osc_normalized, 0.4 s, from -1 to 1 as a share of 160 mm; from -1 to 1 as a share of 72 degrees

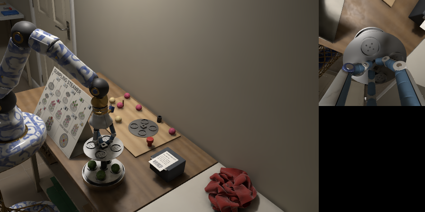R 324 -363 1037, -1 -8 -100, -1 -100 8, 14, tips 0 -6 145, 17 8 145, -17 9 146. Base. Camera -181 -1222 1861, 58 62 -53, 77 -64 9

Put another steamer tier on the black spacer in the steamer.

[-0.001, 0.001, -0.059, 0.000, 0.000, 0.000, 1.00, 0.000, -0.007, 0.002, 0.000, 0.000, 0.000, 0.000, 0.006, 0.000, 0.000, 0.000, 0.000]
